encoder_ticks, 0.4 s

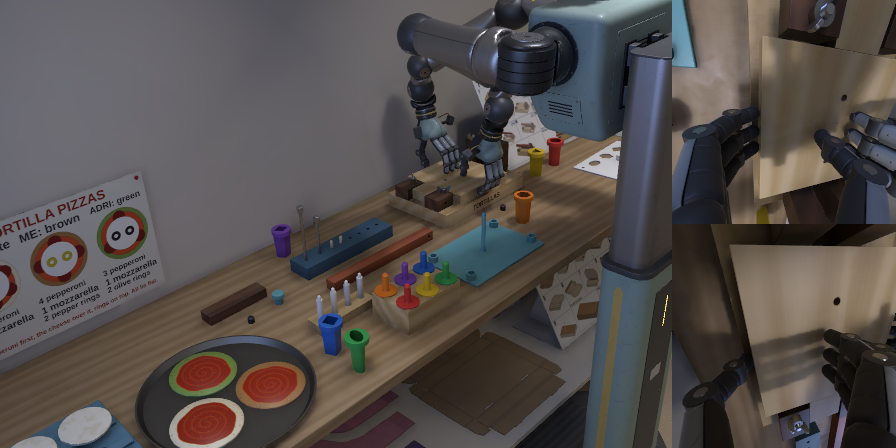R joints 91 -1 -128 57 -64 34 -28, 553 -41 83, -27 2 -96, -96 1 27, 79, tips 0 -44 146, 23 53 146, 0 53 147, -23 53 147. L joints 93 -6 -122 108 -66 -22 23, 409 -39 81, 29 1 -96, 96 0 29, 63, tips 0 45 144, 23 -36 146, 0 -36 146, -23 -37 147. Torso joints 874. Base. Camera -747 1427 949, 68 -56 -47, -66 -74 -8
3080,2031,595,2702,1316,2437,1729,79,0,-44,146,23,53,146,0,53,147,-23,53,147,3108,1981,664,3279,1298,1794,2311,63,0,45,144,23,-36,146,0,-36,146,-23,-37,147,874,0,0,2048

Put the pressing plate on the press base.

3081,2029,593,2697,1315,2443,1725,84,0,-50,146,23,53,146,0,54,147,-23,52,147,3109,1981,665,3282,1297,1795,2313,69,0,45,144,23,-42,146,0,-43,146,-23,-43,146,874,0,0,2048
